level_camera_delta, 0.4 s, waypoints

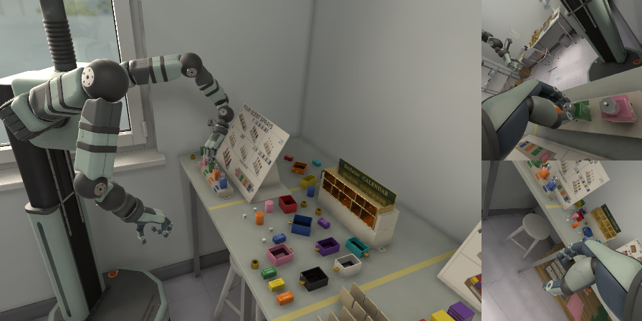R -231 608 704, 0 100 -1, 82 1 57, 48, tips 13 9 105, 20 69 105, 6 70 105, -8 33 55. L -114 626 1221, 0 100 -1, 50 1 86, 12, tips 12 -26 104, 20 -52 106, 5 -50 105, -8 -36 48. Base. Camera 708, 1 46 89, 100 -2 0

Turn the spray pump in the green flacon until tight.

R500500500500500500501t500500500i500499500m500500500r500500500 L500500500500499500499t499500500i499500500m500499500r500500500 B500500500
